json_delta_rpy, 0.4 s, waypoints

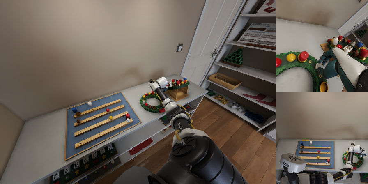R 450 -710 887, 0 0 -100, 37 -93 0, 11, tips 15 32 123, 24 58 125, 5 59 125, -10 43 56, -22 42 51. Base. Camera 71 -64 1473, 58 -52 -63, -66 -75 2

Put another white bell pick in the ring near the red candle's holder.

{"arm": {"position": {"x": -0.1, "y": 0.0, "z": -8.0}, "grip": 0.00, "thumb": {"thumb_x": 1.1, "thumb_y": 12.8, "thumb_z": -4.0}, "index": {"index_x": -1.7, "index_y": -5.8, "index_z": -1.9}, "middle": {"middle_x": -0.1, "middle_y": -9.1, "middle_z": -4.1}, "ring": {"ring_x": -0.1, "ring_y": -0.4, "ring_z": 0.1}, "little": {"little_x": 0.4, "little_y": -0.1, "little_z": 0.3}}, "base": {"forward": 0.1, "left": -0.1, "turn_left": 0.0}}
